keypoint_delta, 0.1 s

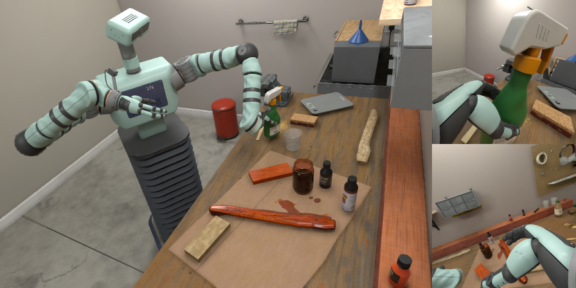R -244 388 799, 74 47 48, 52 6 -85, 74, tips 13 -3 104, 18 82 105, 3 83 105. L 150 684 1119, 77 55 33, 40 0 -92, 46, tips 9 -11 104, 18 -69 105, 3 -69 105. Camera 783, -9 57 82, 99 15 0

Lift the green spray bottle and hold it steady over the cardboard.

R499500500502500496498500503t500500500i500500500m500499500 L483496489496499482523499460t507471493i499522496m500510498
